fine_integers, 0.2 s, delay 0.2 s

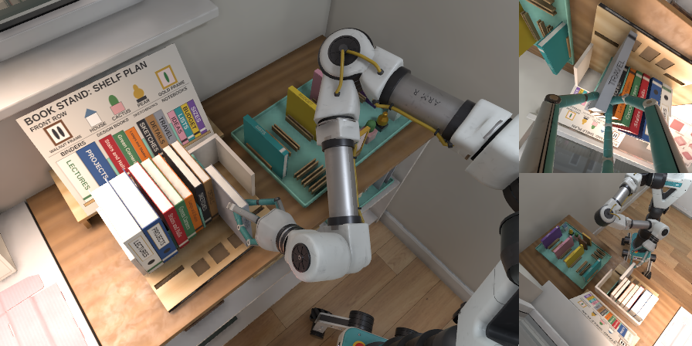R 526 -136 215, 67 -41 -62, 53 85 2, 13, tips 0 -20 198, 4 9 195, -3 9 195. Base. Camera 350 214 1007, 18 -49 -85, -94 -34 0
52608,-13602,21545,6306,21603,-2806,1314,0,-1961,19775,435,887,19542,-257,907,19461,0,0,0

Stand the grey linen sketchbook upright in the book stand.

51914,-13254,21061,6305,21643,-2815,3123,0,1497,18337,-2237,-1254,17844,2228,-1253,17807,4,-6,1
